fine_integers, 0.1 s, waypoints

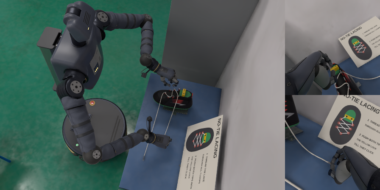R 573 -200 16, 13 25 -96, 99 1 14, 0, tips 18 37 106, 19 53 108, 6 44 68, -10 42 60, -22 41 55. L 547 57 226, 45 -21 -87, -88 7 -47, 4, tips 17 -33 107, 18 -62 108, 6 -43 74, -10 -40 66, -21 -39 59. Base. Camera 519 -818 1637, -8 48 -87, 97 23 4
57286,-19969,1597,-21120,-21686,-4221,0,1773,3745,10603,1935,5276,10828,592,4371,6774,-987,4163,6021,-2177,4079,5452,54681,5725,22605,-18875,21438,-6915,425,1727,-3330,10652,1782,-6164,10819,625,-4346,7383,-969,-4030,6579,-2137,-3890,5941,0,0,0

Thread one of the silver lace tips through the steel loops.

57110,-19439,742,-21315,-21782,-3682,108,1779,3963,10485,1942,4979,10663,636,4374,6745,-1005,4171,6004,-2147,4080,5460,54631,5692,22581,-18910,21376,-7070,418,1727,-3339,10652,1748,-6138,10810,620,-4370,7401,-971,-4032,6594,-2147,-3885,5883,0,0,1
